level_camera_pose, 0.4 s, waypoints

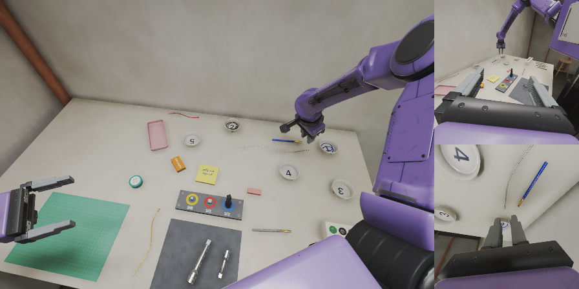R 346 609 509, 32 93 15, -44 0 90, 22. L -336 446 185, 93 8 35, 33 15 -93, 94. Base. Camera 710, 0 79 61, 100 0 0
R586652377532593515456500590022 L416612296593508535533515407094 B500500500

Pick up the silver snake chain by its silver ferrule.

R592668378532594514459500591022
